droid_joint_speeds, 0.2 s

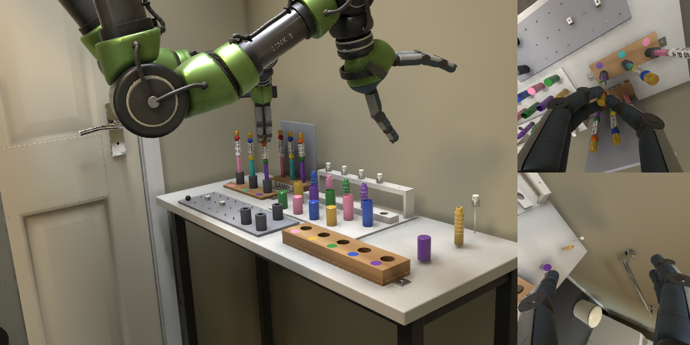R joints 16 2 118 9 -104 13, 578 -349 300, 78 -24 -58, 47 -39 79, 126, tips 0 -75 146, 12 74 147, -12 74 147. L joints -6 25 70 -35 -78 -114, 654 224 167, -1 -1 -100, 53 85 -1, 2, tips 0 10 144, 12 -9 146, -12 -9 146. Torso joints 779. Base. Camera -174 -952 416, 55 80 -24, 81 -58 -7

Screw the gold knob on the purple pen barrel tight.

[0.00, 0.00, 0.00, 0.00, 0.00, 0.00, 0.00, 0.000, 0.000, 0.000, 0.000, 0.000, 0.000, 0.000, 0.000, 0.000, 0.19, -0.23, 0.35, 1.10, 0.78, -2.12, 1.00, 0.000, 0.000, 0.000, 0.000, 0.000, 0.000, 0.000, 0.000, 0.000, 0.000, 0.000, 0.000, 0.00]
